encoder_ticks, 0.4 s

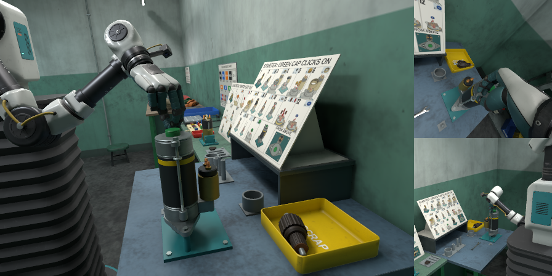R joints 23 17 104 -15 -100 47, 489 -406 253, 5 -4 -100, 56 -83 6, 6, tips 15 36 124, 24 56 125, 6 56 125, -10 43 56, -22 41 51. Torso joints 445. Base. Camera 461 -973 361, 18 95 -25, 98 -20 -7
2309,2242,3231,1874,909,2580,6,15,36,124,24,56,125,6,56,125,-10,43,56,-22,41,51,445,0,0,2048

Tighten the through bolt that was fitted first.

2198,2472,3336,2306,1081,2336,16,15,31,124,24,61,125,6,62,125,-10,40,62,-22,40,55,445,0,0,2048
